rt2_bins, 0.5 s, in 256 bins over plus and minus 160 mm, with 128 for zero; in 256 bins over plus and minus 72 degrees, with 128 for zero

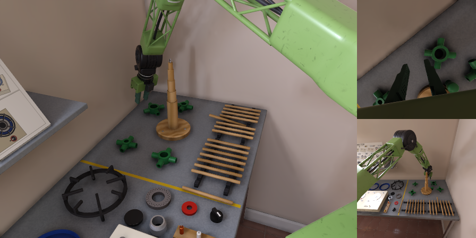R 1075 166 94, 32 12 -94, 34 -94 0, 36. Base. Camera 24 465 688, 76 -35 -54, -43 -90 -3

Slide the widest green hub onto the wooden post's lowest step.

0 147 89 141 128 128 168 167 128 128 128
